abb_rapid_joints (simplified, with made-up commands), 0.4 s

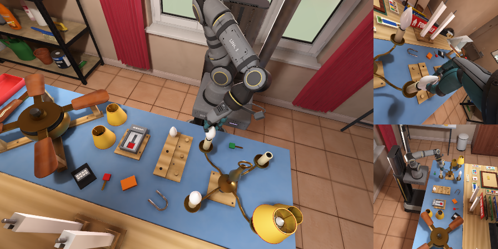R joints 100 30 132 129 -59 82 107, 368 6 1009, 0 1 -100, 56 -83 -1, 11, tips 14 23 103, 13 56 105, 5 36 54. Torso joints 497. Base. Camera 704 -23 1511, -54 -10 -83, -27 96 6
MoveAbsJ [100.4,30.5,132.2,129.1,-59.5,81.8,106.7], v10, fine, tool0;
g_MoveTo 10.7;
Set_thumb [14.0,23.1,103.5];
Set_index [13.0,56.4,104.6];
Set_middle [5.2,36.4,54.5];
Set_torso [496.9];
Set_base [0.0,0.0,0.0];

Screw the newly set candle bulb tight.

MoveAbsJ [97.8,-5.2,113.8,109.1,-25.4,90.9,128.5], v400, fine, tool0;
g_MoveTo 0.0;
Set_thumb [12.0,32.5,101.4];
Set_index [14.0,46.6,102.3];
Set_middle [5.2,37.4,52.8];
Set_base [-0.1,0.0,0.0];
